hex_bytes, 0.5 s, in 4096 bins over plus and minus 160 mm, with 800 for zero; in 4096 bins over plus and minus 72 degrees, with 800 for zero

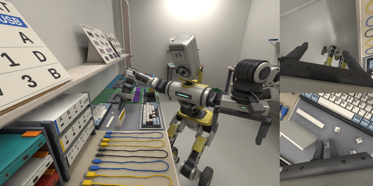R -144 399 773, -34 90 -27, -63 0 78, 17. L 304 286 355, 0 100 0, -82 0 57, 110. Base. Camera 1239, -1 35 94, 100 4 0

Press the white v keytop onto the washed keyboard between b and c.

5C846552D7118029E9DF2800800800800800800000800800800
